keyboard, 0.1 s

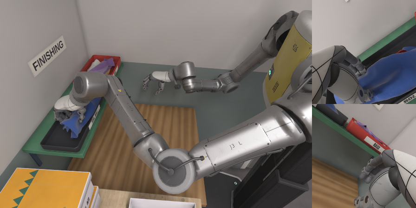R -3 590 773, -31 94 13, -89 -34 29, 39, tips 14 23 134, 25 78 135, 7 79 135, -11 79 131. L -294 515 479, -3 100 7, 99 4 -13, 24, tips 15 -29 135, 25 -69 136, 6 -68 135, -12 -68 132. Base. Camera 885, 3 66 75, 100 -4 0

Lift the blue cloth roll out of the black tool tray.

R> x1 L> r3 s1 x15
